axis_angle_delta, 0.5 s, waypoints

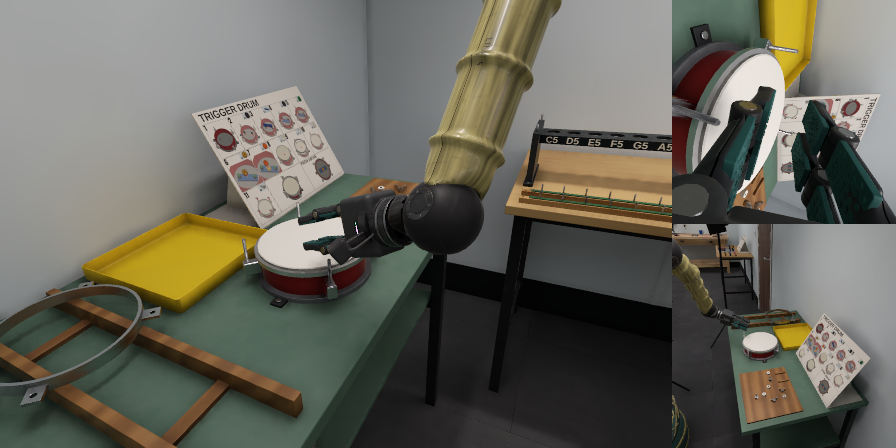R 772 -9 132, 87 -32 -38, 30 -27 91, 27. Base. Camera 491 482 417, 41 -80 -44, -90 -43 -6

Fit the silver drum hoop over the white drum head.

position: 10.5 8.1 -0.3; rotation: 0.63 0.77 -0.13 33.1
base: 0.0 0.0 0.0
